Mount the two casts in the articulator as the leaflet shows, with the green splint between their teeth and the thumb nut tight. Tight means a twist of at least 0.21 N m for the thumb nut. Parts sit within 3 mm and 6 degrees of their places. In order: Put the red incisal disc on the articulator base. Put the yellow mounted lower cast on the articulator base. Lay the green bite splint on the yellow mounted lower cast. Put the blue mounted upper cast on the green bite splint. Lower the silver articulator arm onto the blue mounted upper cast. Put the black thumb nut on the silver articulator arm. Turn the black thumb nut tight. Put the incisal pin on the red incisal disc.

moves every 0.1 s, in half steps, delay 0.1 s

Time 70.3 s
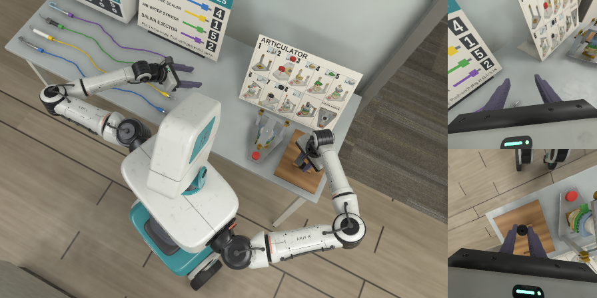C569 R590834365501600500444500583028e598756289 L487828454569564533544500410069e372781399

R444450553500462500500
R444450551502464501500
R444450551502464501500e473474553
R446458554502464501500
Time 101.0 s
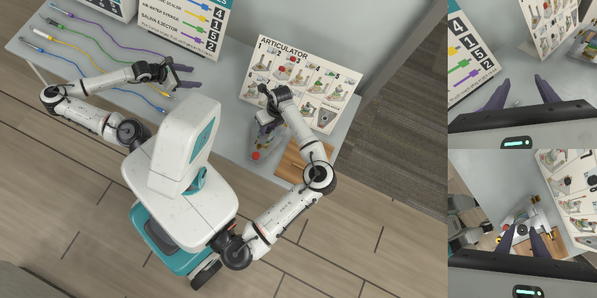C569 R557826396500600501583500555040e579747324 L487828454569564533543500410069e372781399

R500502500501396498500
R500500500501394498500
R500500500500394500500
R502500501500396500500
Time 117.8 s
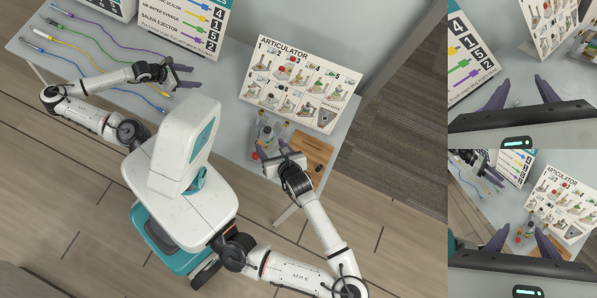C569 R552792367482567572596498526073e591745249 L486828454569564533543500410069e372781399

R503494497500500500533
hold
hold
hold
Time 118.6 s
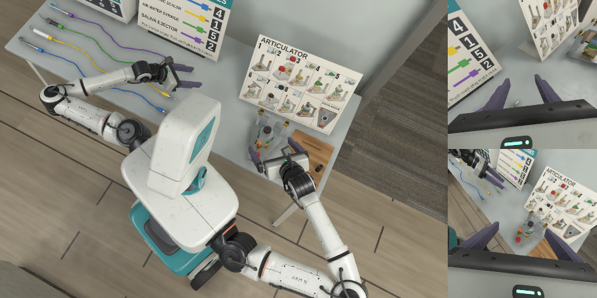C569 R552790366482567572596498527128e591746247 L487828454569564533543500410069e372781399

hold
hold
hold
hold
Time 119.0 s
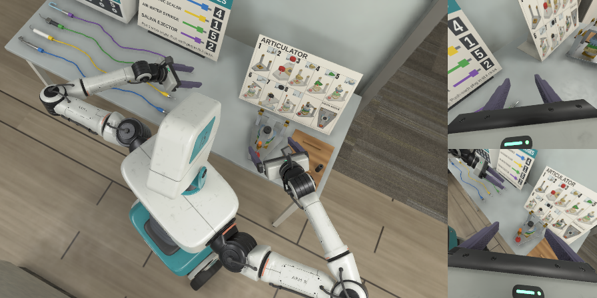C569 R552790366482567572596498527128e591746247 L487828454569564533543500410069e372781399

done
